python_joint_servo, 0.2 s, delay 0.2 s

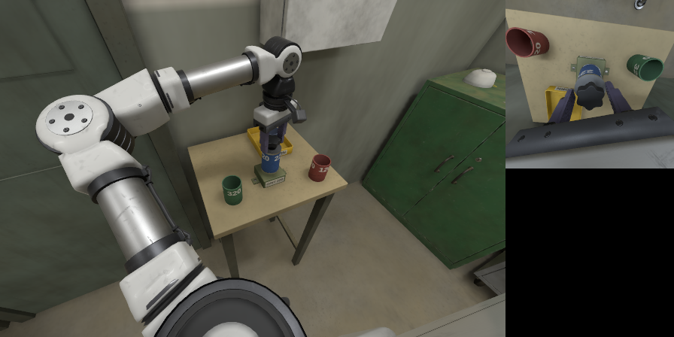R joints -33 111 78 106 67 95 -104, 658 -188 146, 1 0 -100, -47 88 0, 57. Torso joints 527. Camera 248 -21 499, 67 -18 -72, -26 -97 0
arm.servo_j([-0.571, 1.943, 1.364, 1.845, 1.168, 1.656, -1.814])
arm.gripper.move(0.057)
torso.move(0.527)

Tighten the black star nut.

arm.servo_j([-0.578, 1.989, 1.395, 1.839, 1.131, 1.619, -2.507])
